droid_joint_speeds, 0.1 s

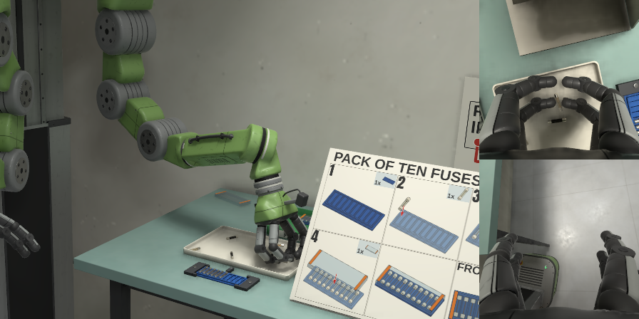R joints 58 -41 38 123 89 -139 93, 321 -320 56, 53 20 -82, 15 -98 -13, 126, tips 18 -74 147, 18 74 147, -18 74 147, -18 -74 147. L joints -4 -3 55 54 30 -98 120, 628 159 10, 40 -3 -92, -7 -100 0, 6, tips 18 11 130, 18 -11 131, -18 -12 130, -18 12 130. Torso joints 652. Base. Camera 1387 -953 590, -61 75 -26, 77 64 4

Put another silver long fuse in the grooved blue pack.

[0.00, 0.00, 0.00, 0.00, 0.00, 0.00, 0.00, 0.00, 0.000, 0.000, 0.000, 0.000, 0.000, 0.000, 0.000, 0.000, 0.000, 0.000, 0.000, 0.000, 0.00, 0.00, 0.00, 0.00, 0.00, 0.00, 0.00, 1.00, 0.000, -0.021, 0.000, 0.000, 0.018, 0.000, 0.000, 0.012, -0.002, 0.000, -0.011, -0.001, 0.000, 0.000, 0.000, 0.00]
